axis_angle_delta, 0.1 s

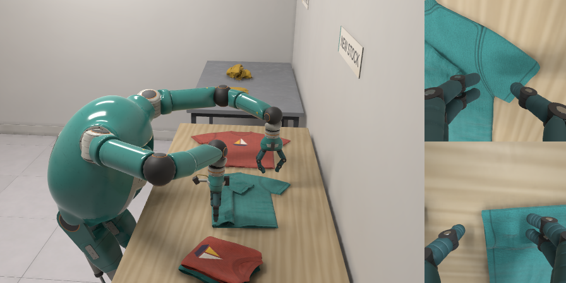R 458 -126 63, 0 0 -100, -23 97 0, 83, tips 0 -50 146, 12 50 147, -12 50 147. L 608 214 84, 0 1 -100, 97 23 0, 40, tips 0 29 145, 12 -28 147, -12 -28 146. Base. Camera 791 -1546 945, -22 89 -39, 97 24 1

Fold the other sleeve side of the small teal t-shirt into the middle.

right position: 0.7 0.2 0.0; rotation: -0.18 0.96 0.22 0.1; gripper: 6.1; thumb: 0.0 1.2 0.0; index: 0.0 -1.1 0.0; middle: 0.0 -1.0 0.0
left position: 0.4 0.1 -0.3; rotation: 0.00 0.00 -1.00 4.5; gripper: 3.5; thumb: 0.0 -0.2 0.0; index: 0.0 0.3 0.0; middle: 0.0 0.3 0.0
base: 0.0 0.0 0.0
